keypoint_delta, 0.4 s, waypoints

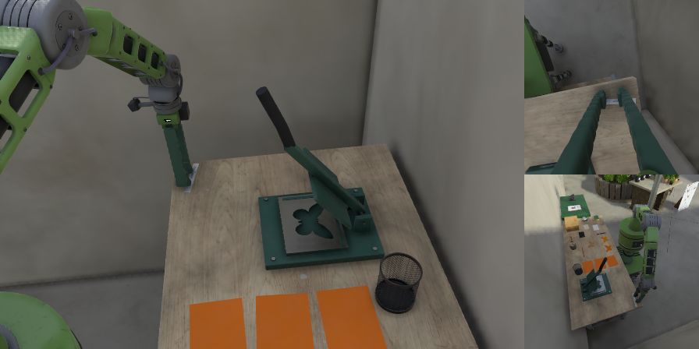R -262 849 960, 1 100 0, -1 0 100, 30. Camera 1751, -4 67 74, 100 6 0

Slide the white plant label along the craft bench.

R511492503495499500499499500
